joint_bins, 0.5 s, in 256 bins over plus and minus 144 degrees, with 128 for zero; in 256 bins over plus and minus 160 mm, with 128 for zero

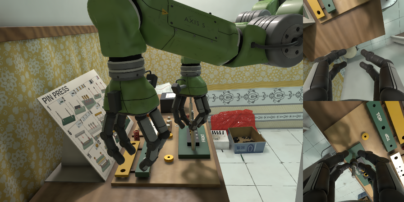R joints -43 -23 75 42 148 107 -141, 380 94 127, 4 9 -99, 86 -50 -1, 20, tips 18 -18 147, 18 18 146, -18 19 146, -18 -18 147. L joints 25 -1 49 63 57 -144 9, 485 386 196, 0 0 -100, -92 39 0, 34, tips 18 25 146, 18 -25 147, -18 -25 146, -18 25 146. Torso joints 821. Base. Camera 393 753 420, 14 -94 -31, -99 -12 -9

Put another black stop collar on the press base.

126 153 111 108 121 134 127 39 128 128 128 128 128 128 128 128 128 128 128 128 128 128 128 128 128 128 128 70 128 128 128 128 128 128 128 128 128 128 128 128 128 128 128 128
